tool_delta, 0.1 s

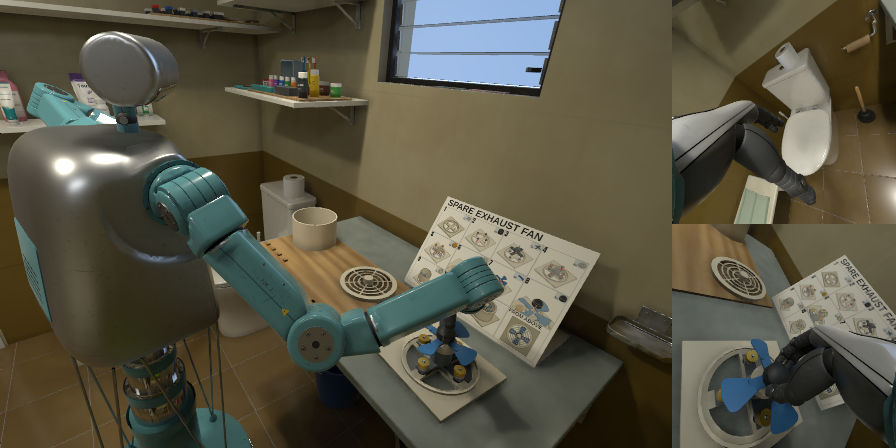R 264 519 584, 0 100 -1, 30 1 96, 32, tips 15 21 124, 24 69 125, 7 69 125. L -540 470 1222, 0 100 0, -28 0 -96, 96, tips 15 12 123, 21 -106 124, 4 -106 125. Base. Camera 627, 2 42 91, 100 -4 0

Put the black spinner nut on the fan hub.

R500500501500500551485t500513497i499494499m500495498 L500500500 B500500500
